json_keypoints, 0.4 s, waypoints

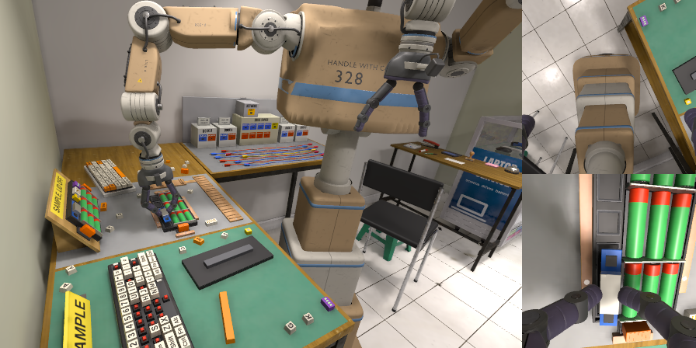R 102 -548 45, -7 14 -99, -41 90 16, 13, tips 0 -14 146, 0 15 146. L 283 -26 380, 0 0 -100, 0 -100 0, 126, tips 0 75 146, 0 -74 147. Base. Camera 827 -379 482, -91 14 -38, 10 99 11
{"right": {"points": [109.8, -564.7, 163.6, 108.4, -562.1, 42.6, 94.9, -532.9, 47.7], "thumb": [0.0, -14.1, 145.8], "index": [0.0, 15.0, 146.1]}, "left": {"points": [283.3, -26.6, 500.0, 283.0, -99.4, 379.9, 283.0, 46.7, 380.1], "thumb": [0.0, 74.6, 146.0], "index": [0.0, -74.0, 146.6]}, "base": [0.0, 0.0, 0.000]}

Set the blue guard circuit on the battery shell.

{"right": {"points": [108.9, -563.8, 152.0, 106.0, -557.2, 31.8, 97.7, -539.2, 34.7], "thumb": [0.0, -5.3, 141.9], "index": [0.0, 2.6, 141.2]}, "left": {"points": [283.0, -26.5, 500.0, 282.9, -99.5, 380.0, 282.9, 46.6, 380.1]}}
